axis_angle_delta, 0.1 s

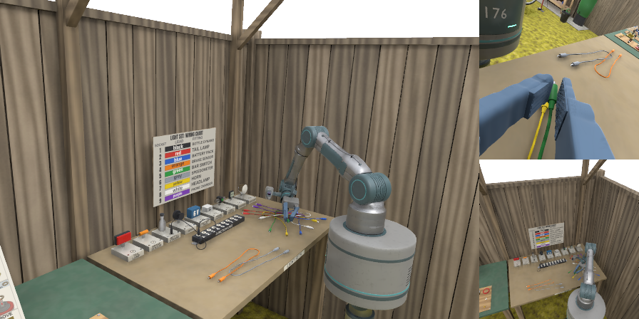R 418 -113 918, -39 84 -36, 88 46 12, 10. Base. Camera -196 1503 1619, 48 -85 -23, -87 -50 5

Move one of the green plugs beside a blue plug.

position: -3.1 -0.2 -2.0; rotation: 0.01 0.01 1.00 6.5; gripper: 0.5
base: 0.0 0.0 0.0
